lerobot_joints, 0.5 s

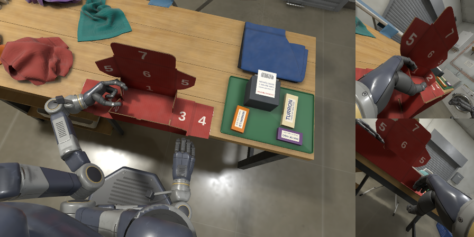R joints 81 -49 -5 118 77 -81 -109, 327 -209 790, 66 9 -74, 74 10 67, 52, tips 14 14 124, 21 80 125, 4 80 125, -12 81 122, -27 83 109. L joints -62 30 106 89 59 -96 -22, 457 56 854, -2 -99 -15, -98 5 -17, 52, tips 30 -18 124, 24 -85 125, 10 -85 125, -10 -41 64, -21 -40 58. Torso joints 517. Base. Camera 165 -201 1610, 33 3 -95, 23 -97 5
{"right_j1.pos": 81.0, "right_j2.pos": -48.7, "right_j3.pos": -5.3, "right_j4.pos": 118.0, "right_j5.pos": 77.4, "right_j6.pos": -80.6, "right_j7.pos": -109.2, "right_grip.pos": 54, "right_thumb_x.pos": 14.4, "right_thumb_y.pos": 13.7, "right_thumb_z.pos": 124.0, "right_index_x.pos": 21.2, "right_index_y.pos": 80.5, "right_index_z.pos": 125.0, "right_middle_x.pos": 3.6, "right_middle_y.pos": 80.1, "right_middle_z.pos": 124.9, "right_ring_x.pos": -12.1, "right_ring_y.pos": 80.9, "right_ring_z.pos": 121.8, "right_little_x.pos": -27.2, "right_little_y.pos": 82.8, "right_little_z.pos": 109.1, "left_j1.pos": -62.3, "left_j2.pos": 29.8, "left_j3.pos": 106.0, "left_j4.pos": 88.8, "left_j5.pos": 59.1, "left_j6.pos": -95.9, "left_j7.pos": -21.9, "left_grip.pos": 54, "left_thumb_x.pos": 29.5, "left_thumb_y.pos": -18.3, "left_thumb_z.pos": 123.9, "left_index_x.pos": 23.8, "left_index_y.pos": -85.2, "left_index_z.pos": 125.3, "left_middle_x.pos": 10.1, "left_middle_y.pos": -85.2, "left_middle_z.pos": 125.5, "left_ring_x.pos": -9.6, "left_ring_y.pos": -40.8, "left_ring_z.pos": 64.2, "left_little_x.pos": -21.4, "left_little_y.pos": -39.6, "left_little_z.pos": 58.1, "t1.pos": 516.9, "forward.pos": 0.0, "left.pos": 0.0, "turn_left.pos": 0.0}

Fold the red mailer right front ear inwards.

{"right_j1.pos": 81.5, "right_j2.pos": -48.0, "right_j3.pos": -12.2, "right_j4.pos": 118.6, "right_j5.pos": 72.3, "right_j6.pos": -75.1, "right_j7.pos": -106.2, "right_grip.pos": 54, "right_thumb_x.pos": 14.5, "right_thumb_y.pos": 13.5, "right_thumb_z.pos": 124.1, "right_index_x.pos": 21.2, "right_index_y.pos": 80.7, "right_index_z.pos": 125.0, "right_middle_x.pos": 3.6, "right_middle_y.pos": 79.8, "right_middle_z.pos": 124.9, "right_ring_x.pos": -12.2, "right_ring_y.pos": 80.8, "right_ring_z.pos": 121.8, "right_little_x.pos": -27.3, "right_little_y.pos": 82.8, "right_little_z.pos": 109.1, "left_j1.pos": -61.9, "left_j2.pos": 29.5, "left_j3.pos": 106.5, "left_j4.pos": 87.1, "left_j5.pos": 59.0, "left_j6.pos": -95.9, "left_j7.pos": -22.9, "left_grip.pos": 64, "left_thumb_x.pos": 15.3, "left_thumb_y.pos": -8.9, "left_thumb_z.pos": 124.1, "left_index_x.pos": 23.7, "left_index_y.pos": -84.5, "left_index_z.pos": 125.3, "left_middle_x.pos": 6.1, "left_middle_y.pos": -85.5, "left_middle_z.pos": 125.6, "left_ring_x.pos": -9.7, "left_ring_y.pos": -40.9, "left_ring_z.pos": 63.7, "left_little_x.pos": -21.5, "left_little_y.pos": -39.8, "left_little_z.pos": 58.2, "t1.pos": 516.0, "forward.pos": 0.0, "left.pos": 0.0, "turn_left.pos": 0.0}
